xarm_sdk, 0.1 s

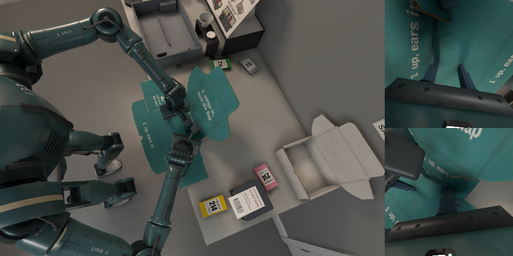R 520 -86 845, 41 51 -76, 79 -62 1, 0. L 493 22 815, -1 3 -100, -100 -3 1, 45. Base. Camera 378 -329 1682, 18 30 -94, 93 -36 7
right.set_servo_cartesian([519.8, -85.8, 845.2, 179.0, -40.8, 52.5])
right.set_gripper_position(0)
left.set_servo_cartesian([493.1, 22.1, 814.9, 179.7, 1.5, -88.3])
left.set_gripper_position(347)
base.move(0.0, 0.0, 0.0)

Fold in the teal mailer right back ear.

right.set_servo_cartesian([531.4, -72.5, 834.2, 179.1, -40.8, 52.4])
left.set_servo_cartesian([493.2, 22.0, 803.9, 179.1, 1.6, -88.3])
left.set_gripper_position(352)
base.move(0.1, 0.0, 0.0)
